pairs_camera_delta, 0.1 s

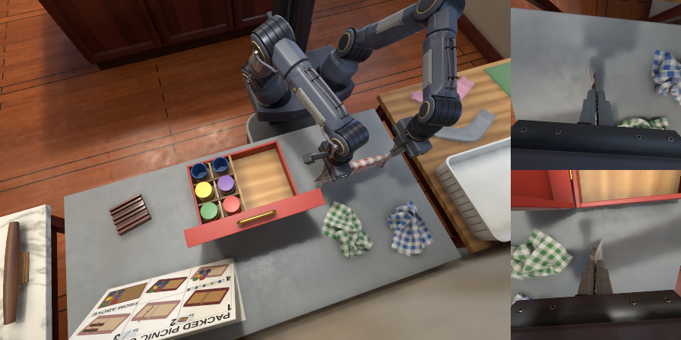R 227 7 822, 2 37 93, -30 -88 36, 2. L 461 -61 845, 2 38 93, 30 88 -36, 2. Base. Camera 1730, -2 -38 -93

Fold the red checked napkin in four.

R: position x=+1 y=-2 z=-16 rotation rx=+0.1 ry=-0.1 rz=+0.0 grip=-2 | L: position x=+1 y=-3 z=-16 rotation rx=+0.1 ry=+0.0 rz=+0.0 grip=-2 | base forward=+0 left=+0 turn_left=+0.0
